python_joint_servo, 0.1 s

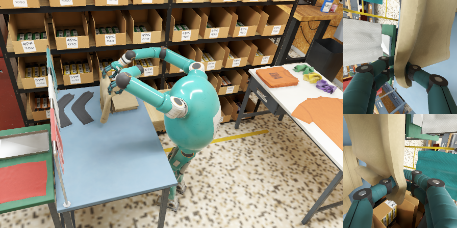R joints 92 43 -59 92 66 -58 27, 614 37 1102, 57 50 -65, 45 47 76, 4, tips 0 -11 145, 12 10 146, -12 9 146. L joints 126 51 -100 119 -106 101 -46, 484 178 1104, 58 51 -64, -45 -45 -77, 3, tips 0 12 144, 12 -9 146, -12 -7 146. Torso joints 475. Base. Camera -352 1499 2279, 22 -73 -65, -92 -37 10
right.servo_j([1.603, 0.743, -1.023, 1.599, 1.157, -1.016, 0.477])
right.gripper.move(0.004)
right.move_thumb(0.000, -0.011, 0.145)
right.move_index(0.012, 0.010, 0.146)
right.move_middle(-0.012, 0.009, 0.146)
left.servo_j([2.203, 0.891, -1.737, 2.085, -1.846, 1.759, -0.811])
left.gripper.move(0.003)
left.move_thumb(0.000, 0.012, 0.144)
left.move_index(0.012, -0.009, 0.146)
left.move_middle(-0.012, -0.007, 0.146)
torso.move(0.475)
base.move(0.000, 0.000, 0.000)

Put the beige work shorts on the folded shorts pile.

right.servo_j([1.590, 0.759, -1.011, 1.558, 1.189, -0.996, 0.419])
right.gripper.move(0.000)
right.move_thumb(0.000, 0.015, 0.130)
right.move_index(0.012, -0.010, 0.137)
right.move_middle(-0.012, -0.011, 0.136)
left.servo_j([2.194, 0.842, -1.733, 2.010, -1.853, 1.751, -0.836])
left.gripper.move(0.000)
left.move_thumb(0.000, -0.012, 0.131)
left.move_index(0.012, 0.009, 0.137)
left.move_middle(-0.012, 0.012, 0.137)
